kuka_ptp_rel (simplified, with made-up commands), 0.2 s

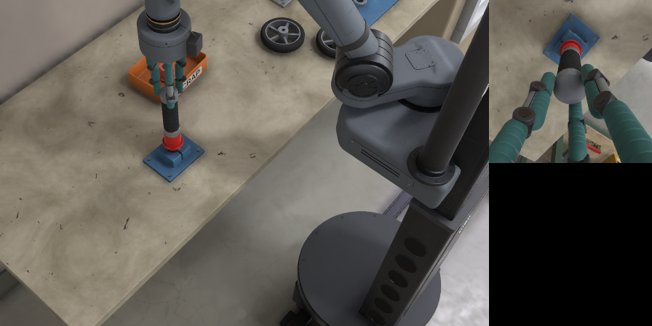R joints -59 26 27 95 -18 68 -156, 456 344 1013, 0 1 -100, -16 -99 -1, 36. Torso joints 786. Base. Camera -220 959 2064, 35 -46 -82, -76 -65 4

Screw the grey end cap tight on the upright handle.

PTP_REL {A1 -5.19, A2 6.96, A3 1.36, A4 -2.22, A5 -0.34, A6 1.00, A7 21.14}
GRIP(24.5)
